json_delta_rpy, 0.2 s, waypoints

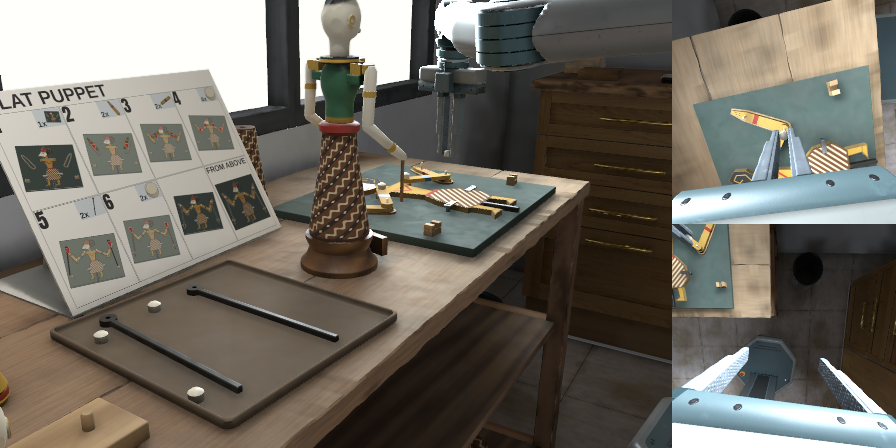R 416 -113 286, 0 0 -100, 0 -100 0, 128. L 682 221 87, 1 0 -100, -100 -7 -1, 15. Base. Camera -35 1409 365, 62 -72 -31, -76 -65 0

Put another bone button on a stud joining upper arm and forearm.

{"right": {"position": {"x": -0.4, "y": -0.2, "z": 0.2}, "rotation": {"roll": 0.0, "pitch": -0.1, "yaw": 0.0}}, "left": {"position": {"x": 0.2, "y": 0.3, "z": -1.1}, "rotation": {"roll": 0.0, "pitch": -0.1, "yaw": -0.6}, "grip": 0.00}, "base": {"forward": 0.0, "left": -0.6, "turn_left": 0.0}}
